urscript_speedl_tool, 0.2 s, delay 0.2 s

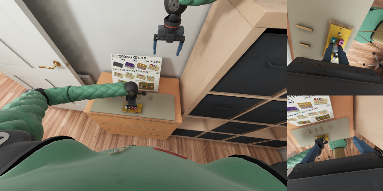R 119 344 494, 0 100 0, 100 0 -10, 110. L -78 729 387, 0 100 0, -5 0 -100, 20. Camera 804, 0 84 54, 100 0 0

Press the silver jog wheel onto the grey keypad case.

speedl(in_tool([0.000, 0.001, 0.000, 0.00, 0.00, 0.00]), a=5) # right
rq_move(0) # right
speedl(in_tool([0.038, 0.008, 0.011, 0.00, 0.04, 0.04]), a=5) # left
rq_move(232) # left
